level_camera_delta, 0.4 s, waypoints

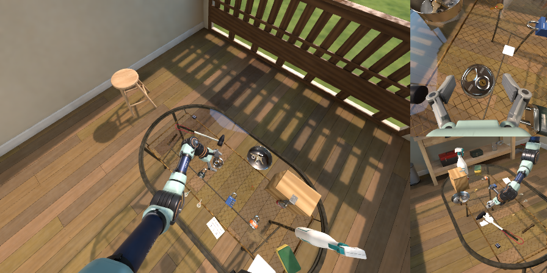R 78 824 188, 66 72 -24, -34 0 -94, 92. Base. Camera 842, 0 92 40, 100 0 0

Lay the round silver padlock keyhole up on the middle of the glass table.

R500500500500500501460 B500500500
